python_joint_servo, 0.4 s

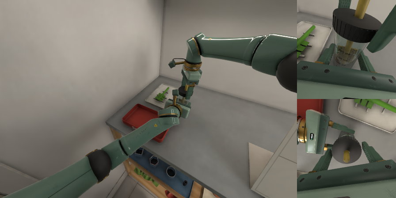R joints 119 10 -123 50 -86 97 88, 643 -139 128, 0 0 -100, 100 8 0, 81. L joints 52 -7 -53 77 3 -51 -126, 644 -140 54, 84 -45 -31, -48 -88 0, 61. Torso joints 264. Base. Camera 183 7 449, 77 7 -64, 9 -100 0
right.servo_j([2.084, 0.171, -2.147, 0.877, -1.505, 1.695, 1.543])
right.gripper.move(0.081)
left.servo_j([0.900, -0.115, -0.924, 1.347, 0.055, -0.895, -2.206])
left.gripper.move(0.061)
torso.move(0.264)
base.move(0.000, 0.000, 0.000)

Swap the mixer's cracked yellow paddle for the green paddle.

right.servo_j([2.083, 0.169, -2.147, 0.872, -1.504, 1.698, 1.537])
right.gripper.move(0.044)
left.servo_j([0.900, -0.115, -0.924, 1.347, 0.055, -0.896, -2.205])
left.gripper.move(0.051)
